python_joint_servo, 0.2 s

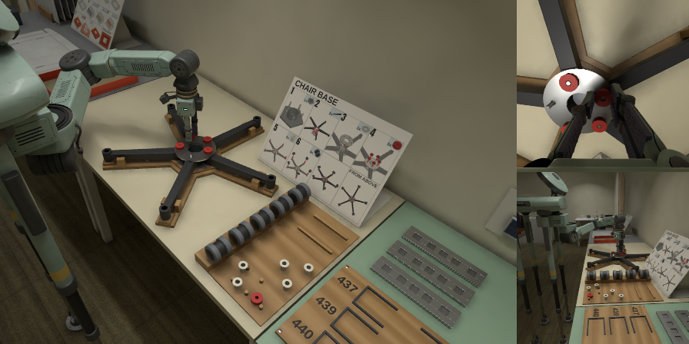R joints -59 97 74 119 75 100 164, 630 -11 82, 0 0 -100, 73 68 0, 26. Torso joints 531. Base. Camera 40 -884 828, 55 51 -66, 71 -70 6
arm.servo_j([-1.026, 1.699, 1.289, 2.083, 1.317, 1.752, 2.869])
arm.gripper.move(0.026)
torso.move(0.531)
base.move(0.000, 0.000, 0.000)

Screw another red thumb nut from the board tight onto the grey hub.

arm.servo_j([-1.026, 1.701, 1.290, 2.083, 1.315, 1.750, 2.843])
arm.gripper.move(0.036)
